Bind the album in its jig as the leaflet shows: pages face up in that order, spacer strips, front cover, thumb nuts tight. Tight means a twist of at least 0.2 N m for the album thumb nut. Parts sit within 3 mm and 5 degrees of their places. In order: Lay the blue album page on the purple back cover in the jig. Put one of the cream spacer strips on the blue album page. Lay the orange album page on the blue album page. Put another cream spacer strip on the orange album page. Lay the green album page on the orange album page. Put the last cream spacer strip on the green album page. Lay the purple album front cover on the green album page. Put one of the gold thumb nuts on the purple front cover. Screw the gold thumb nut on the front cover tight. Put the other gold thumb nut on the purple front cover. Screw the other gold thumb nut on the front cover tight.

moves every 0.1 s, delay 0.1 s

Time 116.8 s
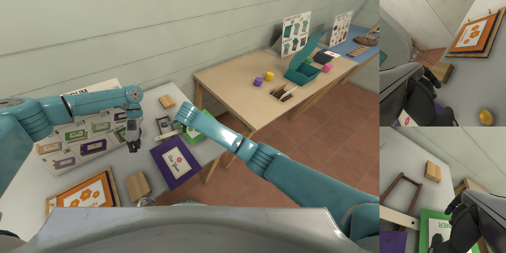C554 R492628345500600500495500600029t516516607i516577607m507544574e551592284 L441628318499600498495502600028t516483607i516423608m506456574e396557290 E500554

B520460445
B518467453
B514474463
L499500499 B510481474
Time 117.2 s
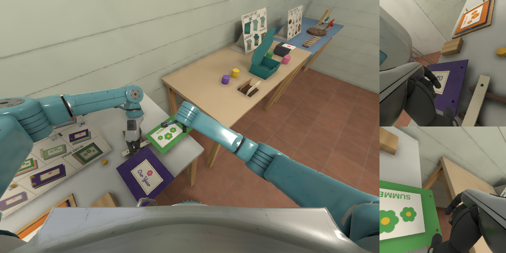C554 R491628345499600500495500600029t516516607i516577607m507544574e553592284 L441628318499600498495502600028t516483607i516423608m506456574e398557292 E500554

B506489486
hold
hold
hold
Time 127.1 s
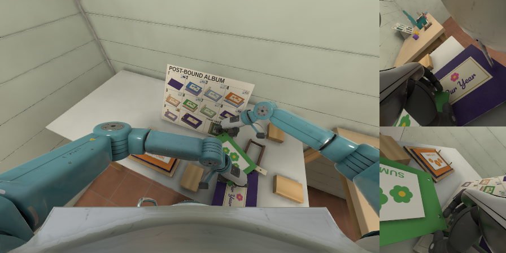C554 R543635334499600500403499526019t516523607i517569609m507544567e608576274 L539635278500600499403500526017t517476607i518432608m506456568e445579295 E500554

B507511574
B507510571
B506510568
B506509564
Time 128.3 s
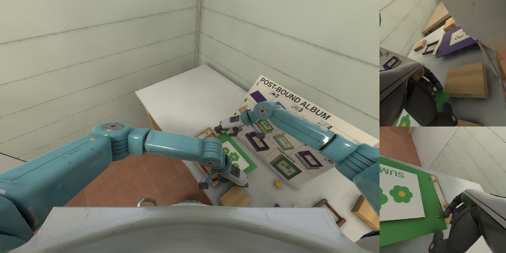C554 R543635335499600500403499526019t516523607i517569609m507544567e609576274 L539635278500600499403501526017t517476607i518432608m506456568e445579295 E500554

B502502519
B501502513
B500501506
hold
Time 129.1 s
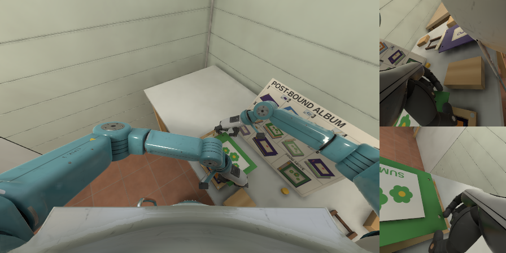C554 R543635335499600500403499526019t516523607i517569609m507544567e609576274 L539635278500600499403500526017t517476607i518432608m506456568e445579295 E500554

hold
R494501505500499501500 L495502505
R487503510 L490504510500499501500
R482505514500499501500 L486505515500498502500
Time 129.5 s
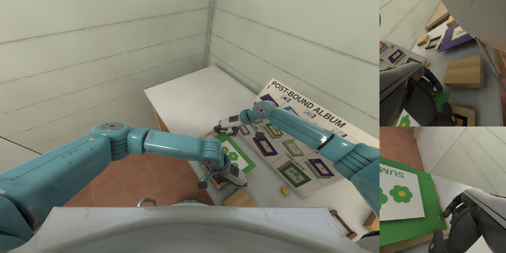C554 R540636337498600500403498525019t516523607i517569609m507544567e606577276 L537636280500600499403500525016t516476606i518433607m506456568e443579295 E500554

R482506515501498502500 L485506516501498502500t500497499i500504499m500500499
R486507512 L488508512501499502500
R491508507 L492509508
R495506503 L496506504500499501500
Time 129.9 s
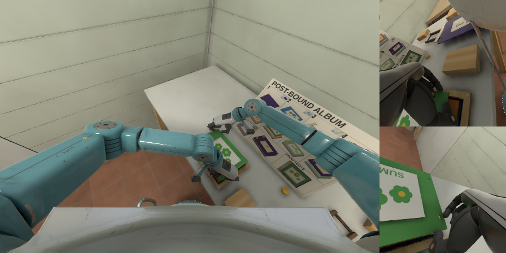C554 R535638341496600501403496523019t516523607i517569609m507544567e600579280 L532638284498600500403498524016t516475607i517433608m506456567e440579295 E500554

Lm500499499
hold
hold
L499501501
R500502499500500501500 L499502501m500501501
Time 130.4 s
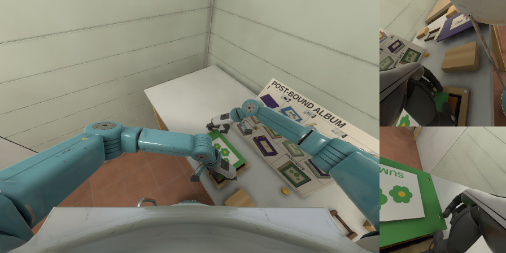C554 R534639342496600501403496523019t516523607i517569609m507544567e599580281 L532639285497600500403497523016t517475607i517433608m506455566e439579295 E500554

R500503499
R500503499 L500502500
R500503500 L500503501
R500503500 L500503501
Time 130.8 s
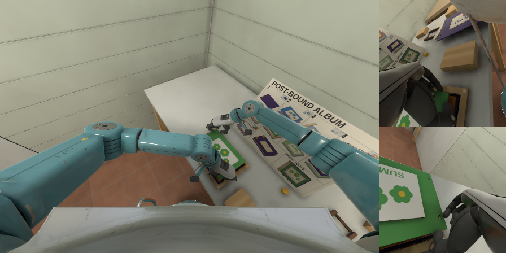C554 R534640342495600501403495523019t516523607i517569609m507544567e598581280 L531641285497600500403497523015t517475607i517433608m506456567e439580295 E500554

R500503499 L500503500
R500503499 L500503500
hold
hold
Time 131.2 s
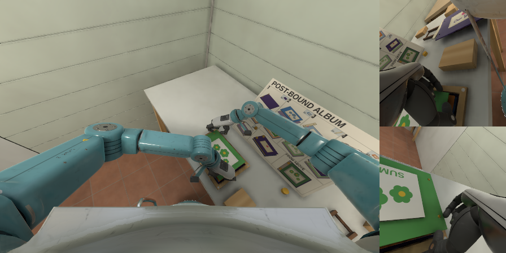C554 R534642342495600501403495523019t516523607i517569609m507544567e598581280 L531642285497600500403497523015t517475607i517433608m506456567e439580295 E500554

hold
R500501499 L501501500
R500504499 L501503500
R500506500 L500505501
R500506500 L500506501
R500506499 L500506500
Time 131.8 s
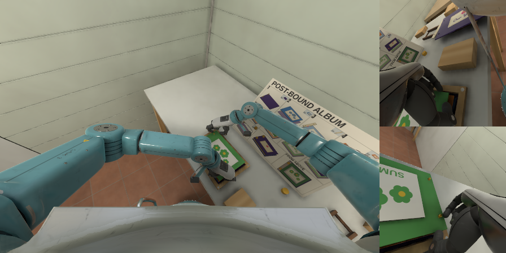C554 R534643342495600501403495523019t516523607i517569609m507544567e597581280 L531643285497600500403497523015t517475607i517433608m506456567e439581294 E500554

R500505499500500499500 L500505500
R500503499
hold
hold
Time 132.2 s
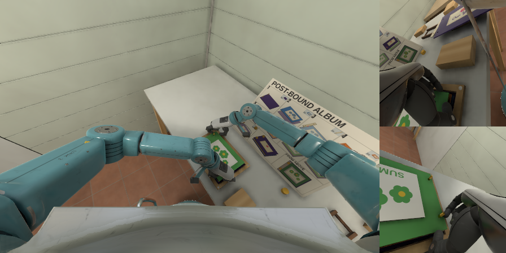C554 R534645342496600501403496523019t516523607i517569609m507544567e597582280 L531645285497600500403497523015t517475607i517433608m506456567e440581294 E500554

R500500500t501504499i501495498 L500500500t500499499i500503500
Rt500501499i500499498m500500502 L500500498t500499500i500501500
R500500501t499496500i499505499m500499505 L500500495t500501500i500499500
R500500502t498494500i499508499m500500506 L500497492t500502500i500498500
R500499504t498493501i499509500m500500505 L500487491t500503500i500496500m500500501
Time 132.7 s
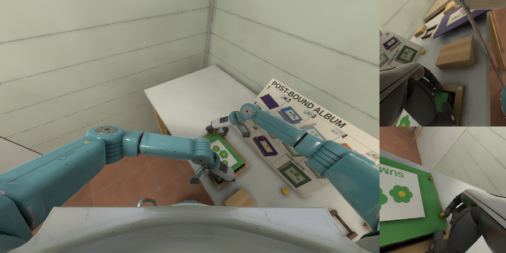C554 R534645342496600501403496523021t516521607i517571608m507543571e596582280 L531645284497600500403497523015t517475607i517433608m506456567e439582293 E500554

R501499506t500496500i499505500 L499475494499499500500t499508500i499491500m500500504
R501496508 L498465502498495500500t498512506i498487505m500500505
R500491508t501500499 L496462511496488501500t499513510i498486510m500500505
R500483505 L492473521494480501500
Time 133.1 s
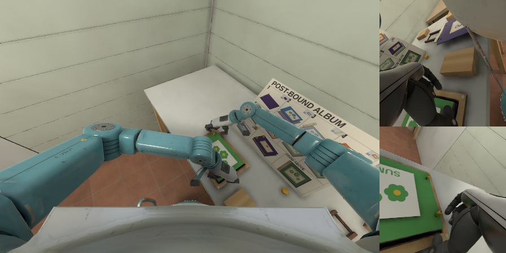C554 R534644344496600501403496523030t515516607i516578608m507544574e595582282 L531635282497600499402498520027t516483608i516424609m506457570e438579295 E500554

R500477502 L490488528493473500500t499504504m500500502
R501473502 L489497531493470499500t498501501e482504496
R500473502 L489500532493470499500t500500501m500500501
R501478501 L489502533493470498500t501500500
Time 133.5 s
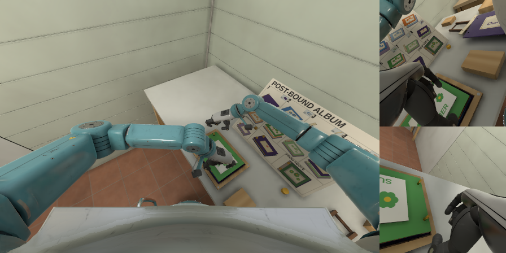C554 R534634346496600501403496523029t516516607i516578608m507544574e598577283 L527628294500599487402498479041t514491617i515415618m506457574e430579295 E500554

R500482501 L488503533493470497500
R500489501 L488503532494470496500
R500494501 L488503532494470495500
L488503531495470495500
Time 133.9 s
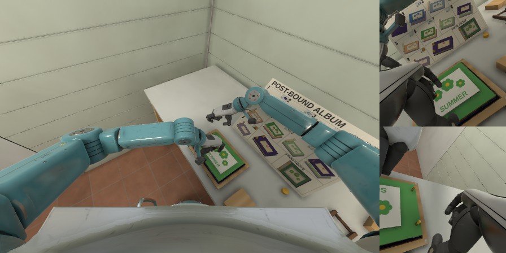C554 R534627346496600501403496523029t516516607i516578608m507544574e599576284 L523629306511597480417497444041t515491617i515415618m506457574e425582291 E500554

R500499500 L488503531496470495500
L487503531496470494500
L488503530497470493500
L488503530498470493500e501512487
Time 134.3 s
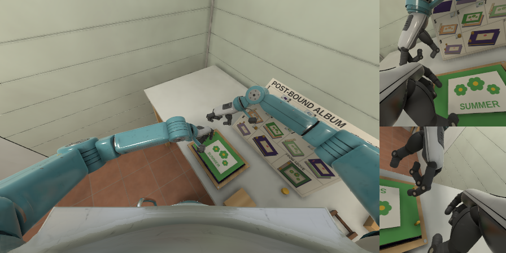C554 R534627346496600501403496523029t516516607i516578608m507544574e599575284 L518630320527594481449497414041t515492617i515415618m506457574e422588286 E500554

L489503529499470493500e504512488
L489503529500470493500
L489504528500470493500
L490503527501472493500
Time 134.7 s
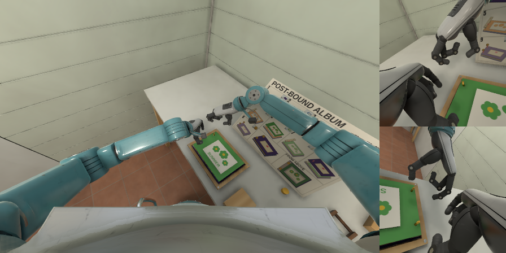C554 R534627346496600501403496523029t516516607i516578608m507544574e599575284 L513631334544590497496498400041t515492617i515415618m506457574e425595279 E500554

L491502524502475494500
L493502519502480495500
L496502513502485497500
L499501507501492499500
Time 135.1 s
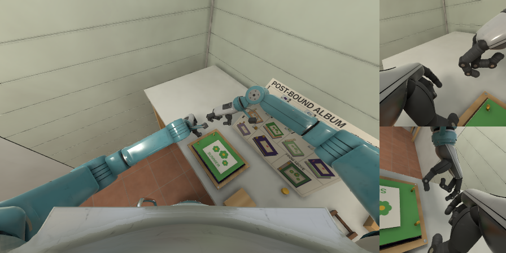C554 R534627346496600501403496523029t516516607i516578608m507544574e599575284 L509632344550586513527498404041t515492617i515415618m506457574e429598276 E500554

hold
hold
hold
B500500498
B500501494
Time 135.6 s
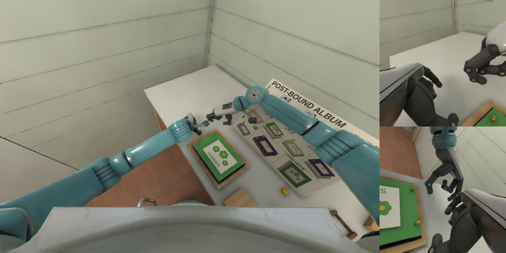C554 R534627346496600501403496523029t516516607i516578608m507544574e599575284 L509632346550585517534499406041t515492617i515415618m506457574e432599275 E500554

B499502487
B499504480
B499505473
L499500500 B499506467
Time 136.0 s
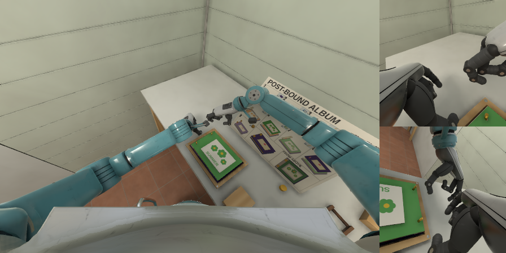C554 R534627346496600501403496523029t516516607i516578608m507544574e600575283 L509632346550585517534499406041t515492617i515415618m506457574e432599276 E500554

B498507461
B498509455
B498510449
B498510444
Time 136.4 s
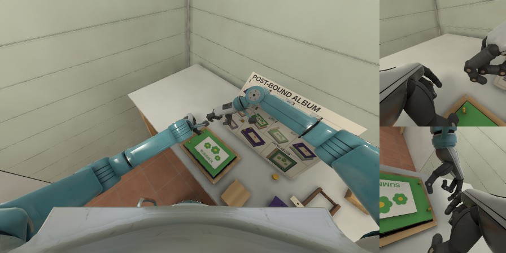C554 R534627346496600501403496523029t516516607i516578608m507544574e599575284 L509632346549585517534499406041t515492617i515415618m506457574e431599275 E500554

B498511439
B498512435
B498513431
B497514427
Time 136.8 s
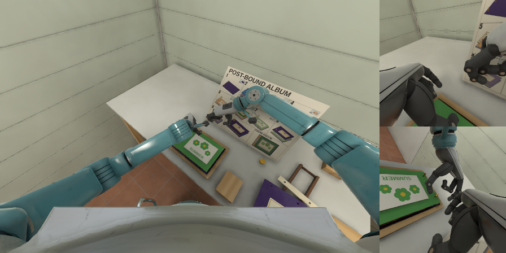C554 R534627346496600501403496523029t516516607i516578608m507544574e599575284 L509632346549585517534499406041t515492617i515415618m506457574e431599275 E500554

B497514424
B498514422
B498515420
B497515418
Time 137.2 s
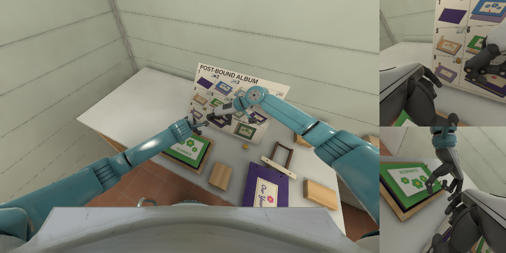C554 R534627346496600501403496523029t516516607i516578608m507544574e599575284 L509632346549585517534499406041t515492617i515415618m506457574e432599275 E500554

B497515417
B497516417
B497516418
B498515419
